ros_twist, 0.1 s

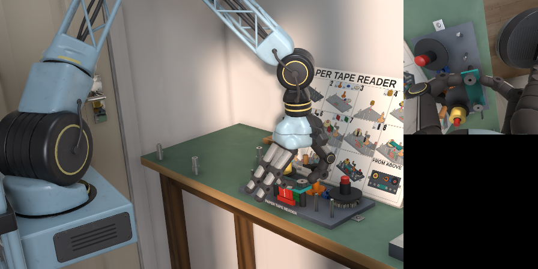R 621 -29 69, 1 0 -100, -99 14 -1, 34, tips 0 -30 158, 30 125 157, 0 27 160, -30 120 161. Base. Camera -125 -1006 621, 43 85 -32, 87 -48 -9

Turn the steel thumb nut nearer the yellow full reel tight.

twist: {linear: {x: 0.001, y: 0.008, z: 0.044}, angular: {x: 0.00, y: 0.00, z: 0.13}}
gripper: {position: 0.034}
thumb: {thumb_x: 0.000, thumb_y: 0.000, thumb_z: 0.000}
index: {index_x: 0.000, index_y: 0.000, index_z: 0.000}
middle: {middle_x: 0.000, middle_y: 0.000, middle_z: 0.000}
ring: {ring_x: 0.000, ring_y: 0.000, ring_z: 0.000}
cmd_vel: {linear: {x: 0.000, y: 0.000}, angular: {z: 0.00}}
